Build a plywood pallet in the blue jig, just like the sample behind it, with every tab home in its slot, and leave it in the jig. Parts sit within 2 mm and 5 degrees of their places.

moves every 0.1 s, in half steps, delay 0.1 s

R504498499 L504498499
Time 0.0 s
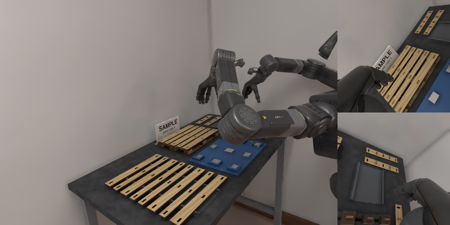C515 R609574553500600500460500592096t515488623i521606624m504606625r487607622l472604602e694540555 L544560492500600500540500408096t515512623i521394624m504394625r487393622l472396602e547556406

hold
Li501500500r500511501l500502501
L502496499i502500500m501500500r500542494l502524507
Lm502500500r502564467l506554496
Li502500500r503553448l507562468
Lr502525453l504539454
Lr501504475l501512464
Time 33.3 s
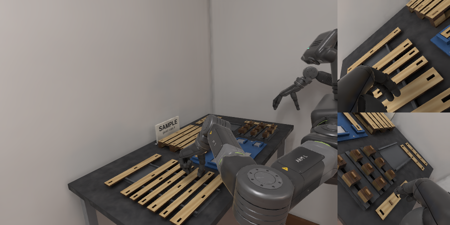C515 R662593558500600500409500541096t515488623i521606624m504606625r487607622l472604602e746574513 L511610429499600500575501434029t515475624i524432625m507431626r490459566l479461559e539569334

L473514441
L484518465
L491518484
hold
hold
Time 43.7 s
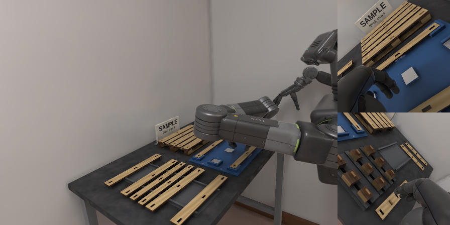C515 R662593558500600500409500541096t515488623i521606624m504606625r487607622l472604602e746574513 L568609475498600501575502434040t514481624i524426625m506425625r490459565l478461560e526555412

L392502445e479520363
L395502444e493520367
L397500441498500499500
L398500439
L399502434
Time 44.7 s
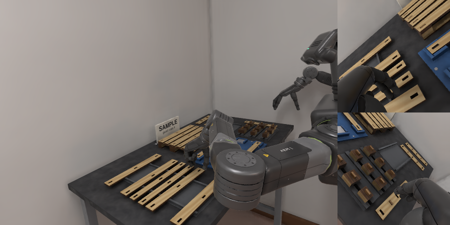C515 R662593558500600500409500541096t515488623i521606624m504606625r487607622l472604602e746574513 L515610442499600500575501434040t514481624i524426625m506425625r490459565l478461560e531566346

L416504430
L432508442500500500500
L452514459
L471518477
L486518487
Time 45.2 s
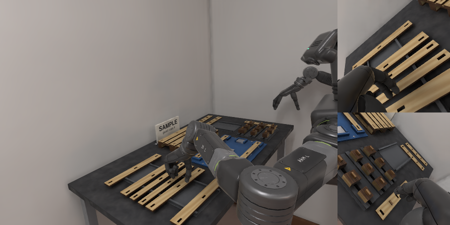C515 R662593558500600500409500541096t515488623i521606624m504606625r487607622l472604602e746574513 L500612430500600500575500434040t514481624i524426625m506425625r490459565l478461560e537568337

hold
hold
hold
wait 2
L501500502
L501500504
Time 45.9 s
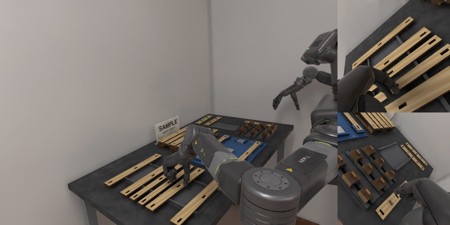C515 R662593558500600500409500541096t515488623i521606624m504606625r487607622l472604602e746574513 L499614429500600500575500434040t514481624i524426625m506425625r490459565l478461560e538569336

hold
hold
hold
L498508501499502498500
L496518501499506498500
L496526501
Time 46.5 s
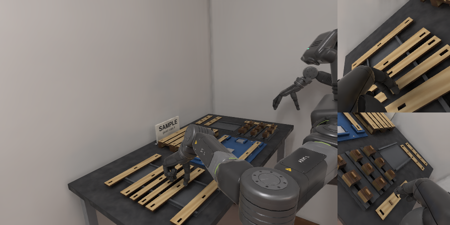C515 R662593558500600500409500541096t515488623i521606624m504606625r487607622l472604602e746574513 L499614429500600500575500433040t514481624i524426625m506425625r490459565l478461560e537569336

L498526501
L500520500
L500512500
L500506500
hold
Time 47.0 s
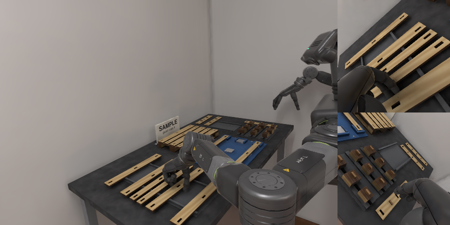C515 R662593558500600500409500541096t515488623i521606624m504606625r487607622l472604602e746574513 L499620429500600500573500432040t514481624i524426625m506426625r490459565l478461560e537570336

hold
Lt501494500i500505500m500505500
hold
Li500505500
Lt500499500i500501500m500501500
Lt500494499i500503499m500502499l501500499
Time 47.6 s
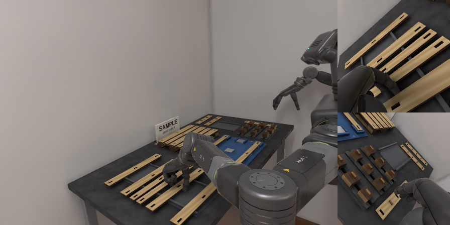C515 R662593558500600500409500541096t515488623i521606624m504606625r487607622l472604602e746574513 L499620429500600500573500432033t515478625i524429626m506429625r490459565l478461559e537570336

Lt501490498i499505499m500504499r500500497l501500497
Lt501489498
Lt501489498i499506499m500505499r500500497
Lr500500497l501499497
hold
Lr500500497
Lr500499497l500500498
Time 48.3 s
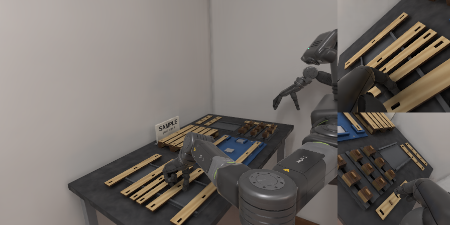C515 R662593558500600500409500541096t515488623i521606624m504606625r487607622l472604602e746574513 L499620429500600500573500432032t515477625i523430625m506430625r490459560l479460554e537570336

hold
Lr500499497l500500498
L499500498
hold
Li500505499r500499499l500499499
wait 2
L500484500
L501468502
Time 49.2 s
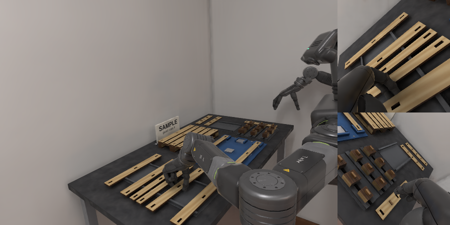C515 R662593558500600500409500541096t515488623i521606624m504606625r487607622l472604602e746574513 L499620429500600500573500432032t515477625i524430625m506430625r490458556l478459551e537570336

L512452513e493486506
L526450528e486480518
L549462551
L567482571
L578496580
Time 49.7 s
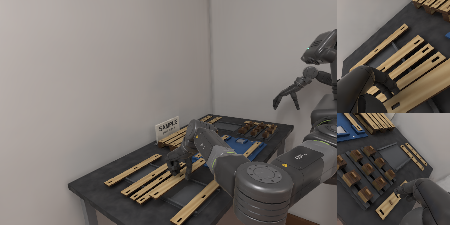C515 R662593558500600500409500541096t515488623i521606624m504606625r487607622l472604602e746574513 L506610436500600500573500432032t515477625i524430625m506430625r490458556l478459551e533566343

L581500584500498500500
L578502580e460482590
L578500582
L578500580
L580500580
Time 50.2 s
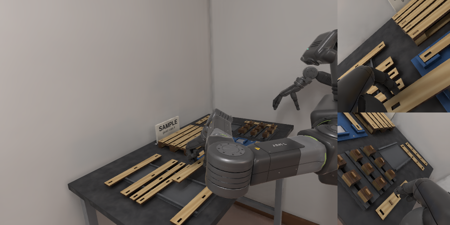C515 R662593558500600500409500541096t515488623i521606624m504606625r487607622l472604602e746575513 L525611457500600500574500433032t515477625i524430625m506430625r490458556l478459551e523562366

L580500580e483484619
L580500582e490484623
L578500580500498500500e502482628
L580502580
L577500578
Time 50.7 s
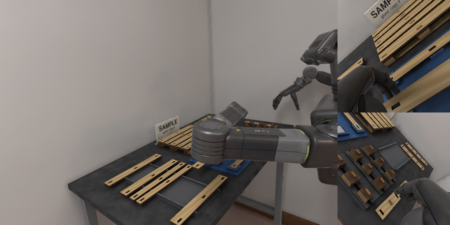C515 R662593558500600500409500541096t515488623i521606624m504606625r487607622l472604602e746574513 L543611475500600499574500433032t515477625i524430625m506430625r490458556l478459551e521559390

L579502578502500499500
L565504565e529496598
L551510550
L531516531
L516518514
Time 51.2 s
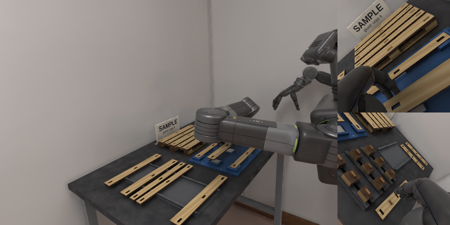C515 R662593558500600500409500541096t515488623i521606624m504606625r487607622l472604602e746574513 L562613494500600500575500433032t515477625i524430625m506430625r490458556l478459551e528559419

L507512504
hold
hold
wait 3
L499496496
L499496496500498500500
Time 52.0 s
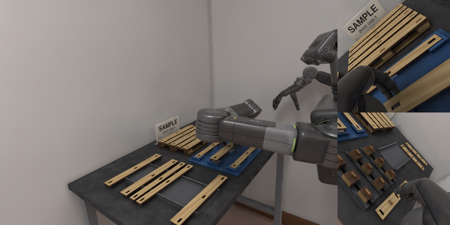C515 R662593558500600500409500541096t515488623i521606624m504606625r487607622l472604602e746574513 L563615496500600500575500433032t515477625i524430625m506430625r490458556l478459551e528560420

L499496496
hold
hold
L501502498501500502500
L502506499499498504500
L502510499
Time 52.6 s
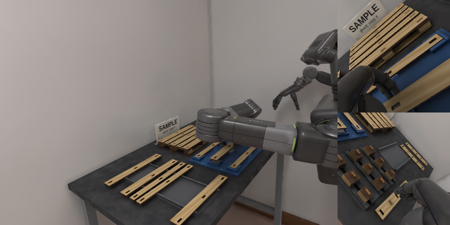C515 R662593558500600500409500541096t515488623i521606624m504606625r487607622l472604602e746574513 L563616495499600500575501434032t515477625i524430625m506430625r490458556l478459551e528560421

L501510498
L499510496
L499508496
L499508498
L499506498
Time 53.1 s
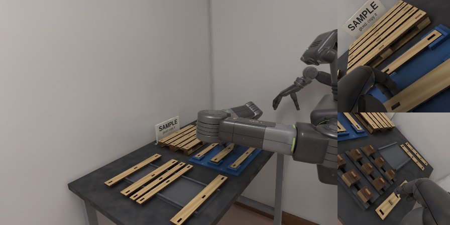C515 R662593558500600500409500541096t515488623i521606624m504606625r487607622l472604602e746574513 L563618495498600499576501435032t515477625i524430625m506430625r490458556l478459551e529562421

L501504498
hold
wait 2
Rr500499500
Ri501500500m501500500r500480501l501492504 L499500498
Ri502500500m502500500r501448487l503463506
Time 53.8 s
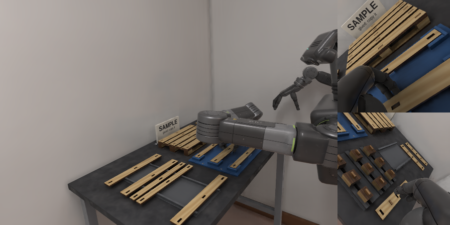C515 R662593558500600500409500541096t515488623i521606624m504606625r487602622l472603603e746574513 L563619496498600500576501435032t515476625i524430625m506429625r490458556l478459551e529562421

Rr502437457l507439486
Ri502500500r502456447l507444457
Rr502484459l505472452
Rr501498486l501496471
Rr500500498l500501493
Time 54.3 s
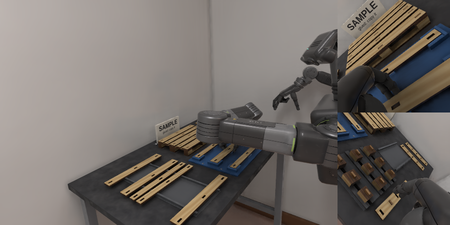C515 R662593558500600500409500541096t515488623i524605624m506606625r490540569l479539562e746574513 L563619496498600500576501435032t515476625i524430625m506429625r490458556l478459551e529562421

R495498497500498500500t500502501i500494501m500497500r500500497l500500497 Lt500492498i499504499m500504499l500499500
R479502491500486500500t500508501i500489501m500492500l500500498 Lt500497500i500501500m500501500l500499500
R454508484500470500500t500511501i500486501m500488500 Lt500501500i500499500m500499500l500501500
R427514474500450500500t500512501i500488500m500488500 L499498498t500502500i500499500m500499500l500501500
R408520467500436500500t500512500i500489500m500488500 L499496498t500502500i500498500m500498500
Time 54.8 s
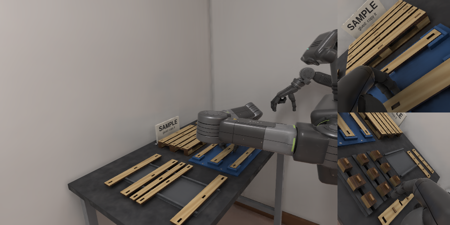C515 R656594556500600500404500528083t515497624i524593626m506597625r490540566l479539560e744574516 L563619496498600500576501435034t515477625i524429626m506428626r490458556l478459551e529562421

R399524463501430502500t500512500i500489500m500488500 Lt500502500i500498500m500498500
R396524462501428502500t500512500i500489500m500488500 L499492498t500503500i500497500m500497500
R397522464501430502500t500512500i500496500m500488500 L501482498i500498500m500498500r500502502l501500502
R399522463500430500500t500504500i500495500m500495500 L499466496r500501504l501501505
R399524463500430500500t500503500m501496500 L492448486e495470481
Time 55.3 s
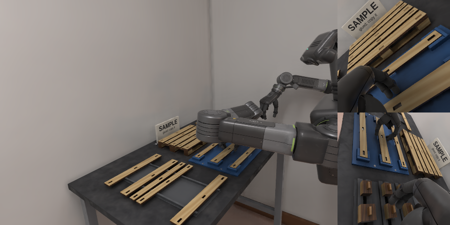C515 R631601548500600500405500468049t515514625i524579626m506579625r490540566l479539560e727569534 L563617496498600499576501435040t515481625i524425626m506425626r490459557l478459552e529562421

R401526463501430502500t500503500 L479436470502502499500r500501506e489462459
R417530469501442502500t500508499i500496499m500495499r500501499l500500499 L460442445502506499500r500501505l500500502e477470425
R439534475501456502500t500501500i500499500m500499500r500501500l501500500 L441458421499508498500r500501505l500500502e468486391
R465534485500476500500t499500500l501500500 L431472407499510498500r500500502e471496371
R483528490502488499500t500498500i500502500l500500501 L429478401500510500500r500500501l500500502
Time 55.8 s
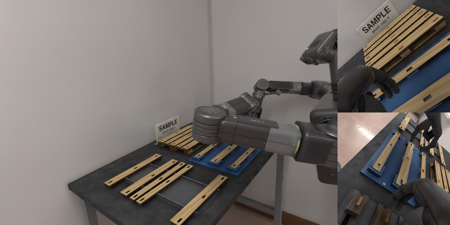C515 R611609541500600499432499427040t515519624i524574625m506575625r490541566l479539559e701568548 L554605484499600500573501432041t515481625i524425626m506425626r490460565l478460557e524555407

R497516497i500501500 L431480401500510500500r500500501
R499502498501500502500 L431478401500508500500
R502498499e502494499 L435480400500508500500
L438480395500510500500l501501501
L444480393500510500500
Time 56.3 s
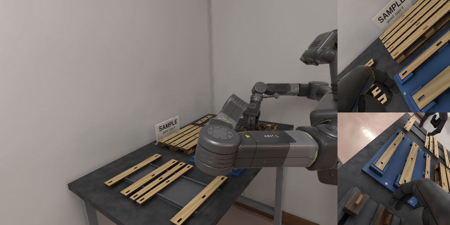C515 R609612541500600500434500425043t515518624i524576625m506576625r490541566l479539560e698569549 L537600459499600501567501426041t515481625i524425626m506425626r490460566l478460559e523558371

L447480390498508499500e551520370
L453480388498508499500e561522375
L457480389500508500500e570526385
L463482386500510500500
L467480387500510500500
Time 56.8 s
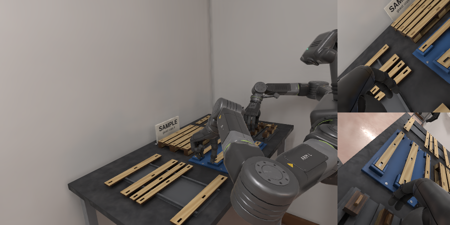C515 R609612541500600500434500425043t515518624i524576625m506576625r490541566l479539560e699568549 L525596432499600501562501421041t515481625i524425626m506425626r490460566l479461560e536565338

L468482384498508501500
L470482384498508501500
L472482383498508499500
L473482387499508498500e568532454
L476488403500508500500e554532469
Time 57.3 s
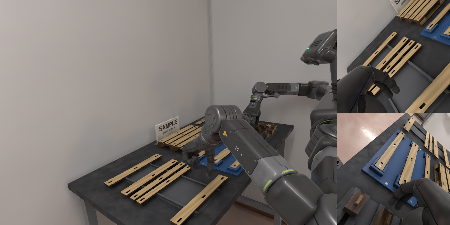C515 R609612541500600500434500425043t515518624i524576625m506576625r490541566l479539560e698568549 L517591403500600500556500417041t515481625i524425626m506425626r490460566l479461560e557573318

L481498422500506500500
R500498500 L488508449498504501500
L495514472498502501500
L499512490
hold
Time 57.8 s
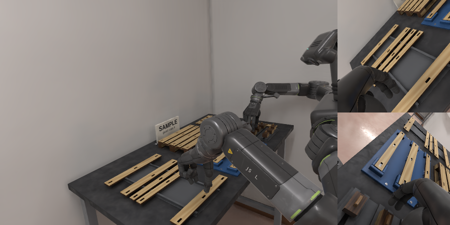C515 R609612540500600500434500425043t515518624i524576625m506576625r490541566l479539560e698568549 L513593389500600500552500415041t515481625i524425626m506425626r490460566l479461560e568578312

L500500500
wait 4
L503498503
R504498499
hold
hold
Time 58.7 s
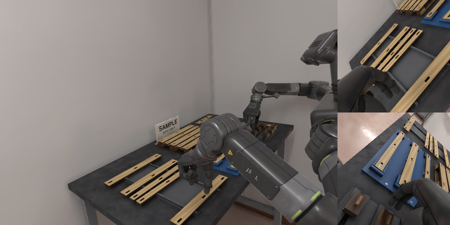C515 R610612540500600500434500425043t515518624i524576625m506576625r490541566l479539560e699568549 L513593389500600500552500415041t515481625i524425626m506425626r490460566l479461560e567578312

hold
R499510502
R499520502
R499528502
R501526502
R502520501
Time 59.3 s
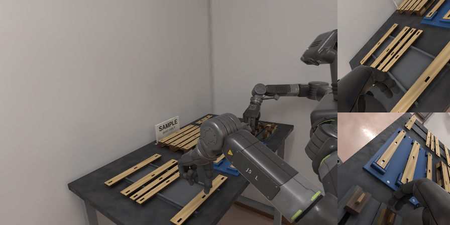C515 R609616541500600500434500425043t515518624i524576625m506576625r490541566l479539560e698570549 L513593389500600500552500415041t515481625i524425626m506425626r490460566l479461560e567578312

R502512499
R500504500502498499500
R500500500
R500498500500500500500
hold
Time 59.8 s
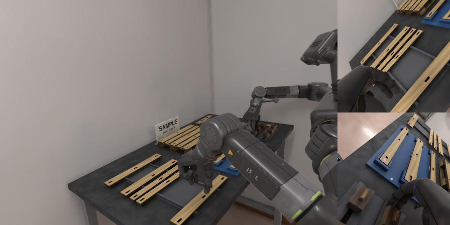C515 R609618541500600500434500425043t515518624i524576625m506576625r490541566l479539560e698570549 L513593389500600500552500415041t515481625i524425626m506425626r490460566l479461560e567578312

hold
Rt500505500i500495500m500495500
hold
Ri500495500m500495500
Rt500503500i500495500m500495500
Rt500498500i500495500m500495500
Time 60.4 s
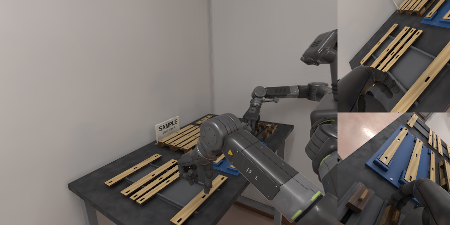C515 R609618541500600500434500425034t515522624i524571626m506571626r490541566l479539560e698570549 L513593389500600500552500415041t515481625i524425626m506425626r490460566l479461560e567578312

Rt500502500i500498500m500499500l500500499
Rt501512498i499496499m500497498r500500498l500500498
Rt502521495i499494498m499494497r500500497l501500497
Rt502521495i499492498m499492497
Rt501520495i499489497m499490497r500500497l501501497
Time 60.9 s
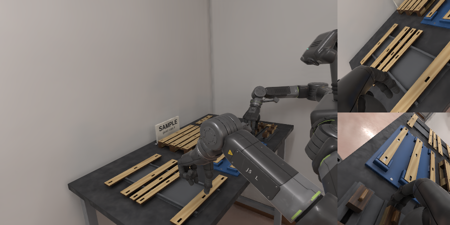C515 R609618541500600500434500425031t516523624i524570626m506570625r490541564l479539558e698570549 L513593389500600500552500415041t515481625i524425626m506425626r490460566l479461560e567578312

Rr500500497
Rl501500498
Rm500490497r500500497l500500498
R502496501
R502484501r500500497l500500498
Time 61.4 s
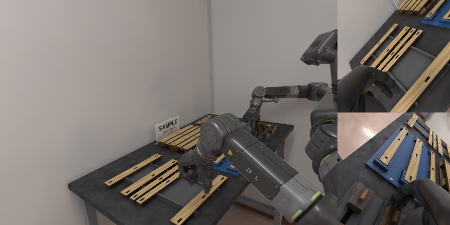C515 R609618541500600500434500425031t515523624i524569625m506569625r490541560l479540554e698570549 L513593389500600500552500415041t515481625i524425626m506425626r490460566l479461560e567578312

R499468498
R487454491r500501497l500501498
R469450479
R442462462
R421480447e429484513
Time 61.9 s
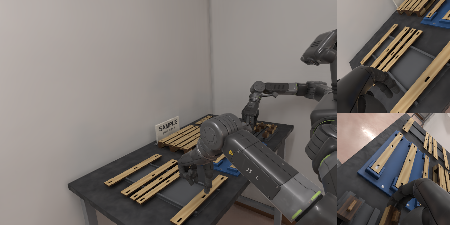C515 R605609538500600500434500425031t515523624i524569625m506569625r490541557l478541552e696568550 L513593389500600500552500415041t515481625i524425626m506425626r490460566l479461560e567578312

R409494440r499501499l500501499e414484511
R407498440e408486506
R406498439e405490501
R408500438
R408498438
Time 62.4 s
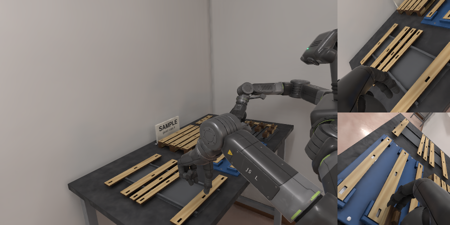C515 R580608522501600500434501425031t515523624i524569625m506569625r490542556l478542551e670565551 L513593389500600500552500415041t515481625i524425626m506425626r490460566l479461560e567578312

R410498437
R411498439e405490478
R411498439e405488472
R409498440e406492466
R409498440e403496458
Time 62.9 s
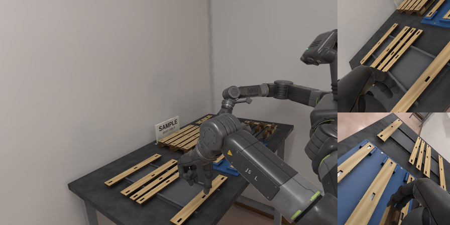C515 R557608506501600500434500425031t515523624i524569625m506569625r490542556l478542551e645563545 L513593389500600500552500415041t515481625i524425626m506425626r490460566l479461560e567578312

R411500439e408498453
R413498439e410498446
R410498437e410500437
R411498441e413502431
R424504450e428506435
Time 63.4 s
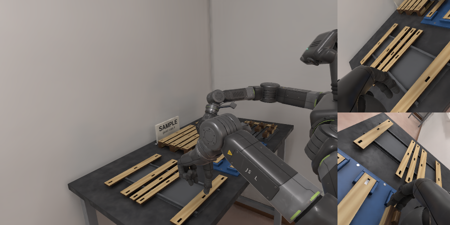C515 R534608491501600500434501425031t515523624i524569625m506569625r490542556l478542551e622563531 L513593389500600500552500415041t515481625i524425626m506425626r490460566l479461560e567578312

R441508460e445508444
R466514476
R482518488
R495512497
hold
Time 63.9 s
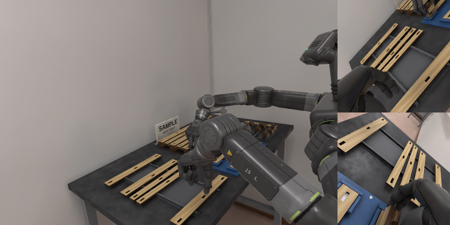C515 R524612485501600500434500425031t515523624i524569625m506569625r490542556l478542551e614565523 L513593389500600500552500415041t515481625i524425626m506425626r490460566l479461560e567578313

hold
R502496499501500502500
hold
R504498501
R504502501
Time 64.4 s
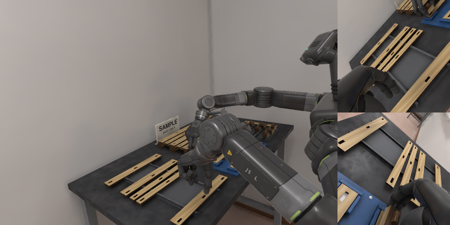C515 R524612485500600500434500425031t515523624i524569625m506569625r490542556l478542551e614565523 L513593389500600500552500415041t515481625i524425626m506425626r490460566l479461560e567578313

R504506501499500502500
R504508499
R502506501
R502506499
R502506499
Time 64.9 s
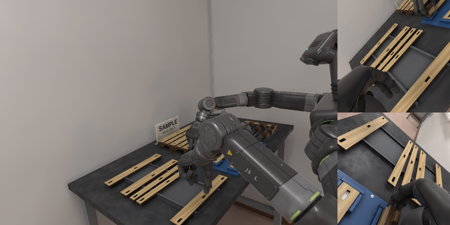C515 R524614485499600500434499425031t515523624i524569625m506569625r490542556l478542551e614567523 L513593389500600500552500415041t515481625i524425626m506425626r490460566l479461560e567578313

R504508499
R502506501
hold
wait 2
Rt501510498i499495499m500495499
R502496499t501500500i500499500m500499500
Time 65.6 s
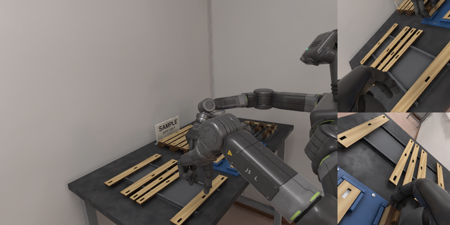C515 R524616485499600500434499425031t515523624i524569625m506569625r490542556l478542551e614568523 L513593389500600500552500415041t515481625i524425626m506425626r490460566l479461560e567578313

Rt500499500i500501500m500501500
R502494501t500499500i500502500m500502500
R504494501t500499500i500503500m500503500
R504490501500500500500t500498500i500503500m500503500
R504480499t500496500i500504500m500504500r500500503l500499503
R502466499t500497500r500499503
